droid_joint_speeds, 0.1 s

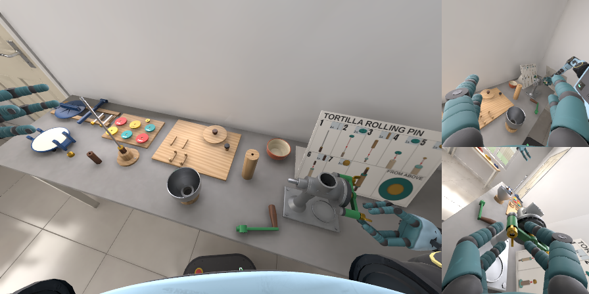R joints 28 102 -104 86 23 90 65, 225 -427 955, 48 87 -12, 67 -27 69, 31, tips 19 -26 131, 19 22 131, -19 23 131, -19 -24 131. L joints 3 50 37 100 -47 91 -128, 412 347 1231, 34 -94 -7, -90 -34 26, 112, tips 19 66 131, 19 -66 131, -19 -66 131, -19 66 131. Torso joints 750. Base. Camera 126 -5 1442, 61 -4 -79, -7 -100 0

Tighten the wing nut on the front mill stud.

[-0.04, 0.42, 0.00, 0.52, 0.16, -0.60, -0.10, 0.68, 0.000, 0.000, 0.000, 0.000, 0.000, 0.000, 0.000, 0.000, 0.000, 0.000, 0.000, 0.000, 0.00, 0.00, 0.00, 0.00, 0.00, 0.00, 0.00, 0.00, 0.000, 0.000, 0.000, 0.000, 0.000, 0.000, 0.000, 0.000, 0.000, 0.000, 0.000, 0.000, 0.000, 0.000, 0.000, 0.00]
